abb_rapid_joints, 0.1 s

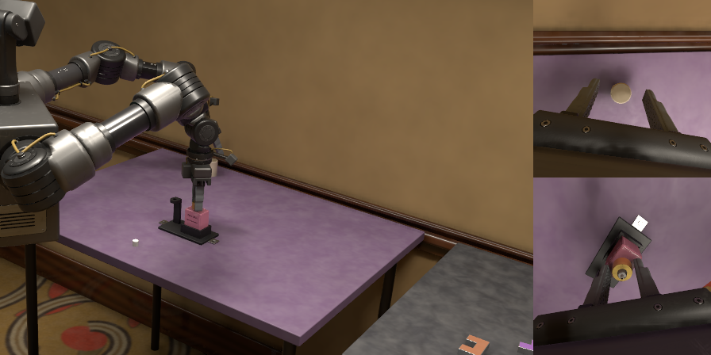R joints 115 -14 -124 76 -56 33 13, 537 51 96, 0 0 -100, -20 -98 0, 35. L joints 103 35 -122 57 -54 4 -47, 744 468 89, 44 14 -89, 29 -96 0, 66. Torso joints 620. Base. Camera -154 -1692 908, 42 83 -36, 90 -42 9
T_ROB_R: MoveAbsJ [114.7,-13.6,-123.9,75.6,-56.3,32.7,13.1], vmax, fine, tool0;
T_ROB_R: g_MoveTo 35.3;
T_ROB_L: MoveAbsJ [103.2,35.5,-121.8,57.1,-54.0,3.5,-46.8], vmax, fine, tool0;
T_ROB_L: g_MoveTo 65.6;
Set_torso [620.4];
Set_base [0.0,0.0,0.0];

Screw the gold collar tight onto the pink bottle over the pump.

T_ROB_R: MoveAbsJ [115.9,-14.2,-125.8,76.3,-53.6,33.8,-17.3], vmax, fine, tool0;
T_ROB_L: MoveAbsJ [103.3,35.6,-121.8,57.2,-54.1,3.5,-46.7], vmax, fine, tool0;
